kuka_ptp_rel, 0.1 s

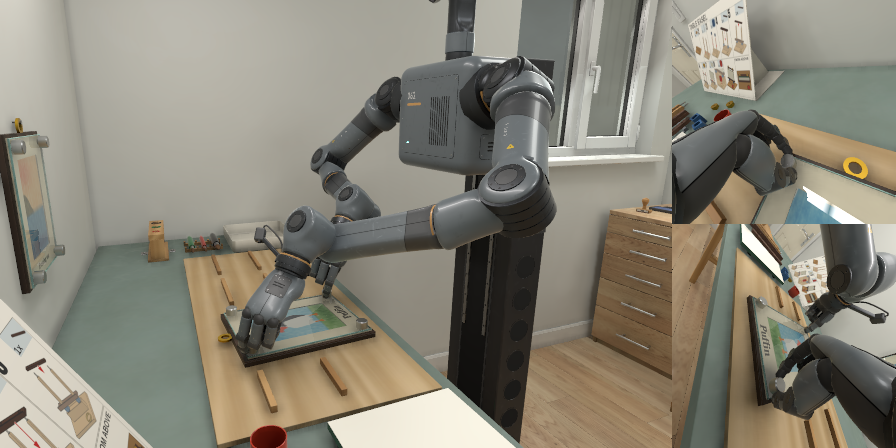R joints 30 46 -87 122 -11 -57 51, 386 6 45, 26 -11 -96, 62 78 8, 7, tips 16 29 123, 25 62 124, 6 44 72, -13 40 64. L joints 34 47 -66 99 14 -74 124, 593 187 42, 17 -22 -96, -64 -76 6, 8, tips 17 -29 123, 25 -62 124, 6 -44 72, -13 -40 64. Torso joints 729. Base. Camera 735 886 425, -38 -89 -23, -92 39 0

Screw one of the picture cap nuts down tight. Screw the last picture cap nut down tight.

R: PTP_REL {A1 -2.52, A2 -2.10, A3 2.72, A4 -0.44, A5 1.18, A6 -4.48, A7 7.64}
R: GRIP(0.0)
R: SET_thumb({thumb_x 1.1, thumb_y 0.6, thumb_z -0.1})
R: SET_index({index_x -0.1, index_y 0.9, index_z 0.6})
L: PTP_REL {A1 2.92, A2 1.67, A3 -3.59, A4 -0.06, A5 1.19, A6 3.47, A7 -8.84}
L: GRIP(0.0)
